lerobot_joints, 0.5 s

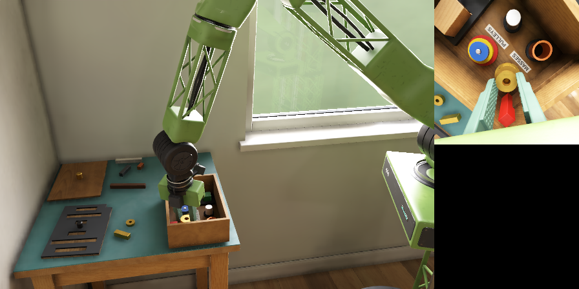R joints -18 47 115 -22 25 137, 743 185 46, -3 -17 -98, -99 15 0, 32. Torso joints 669. Base. Camera 494 939 681, 19 -87 -45, -98 -21 0
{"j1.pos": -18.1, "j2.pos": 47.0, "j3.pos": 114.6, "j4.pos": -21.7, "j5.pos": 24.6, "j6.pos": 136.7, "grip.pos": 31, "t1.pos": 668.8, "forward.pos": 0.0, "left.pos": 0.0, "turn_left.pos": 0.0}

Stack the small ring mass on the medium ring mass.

{"j1.pos": -18.1, "j2.pos": 47.8, "j3.pos": 114.7, "j4.pos": -22.4, "j5.pos": 23.7, "j6.pos": 137.5, "grip.pos": 22, "t1.pos": 668.8, "forward.pos": 0.0, "left.pos": 0.0, "turn_left.pos": 0.0}
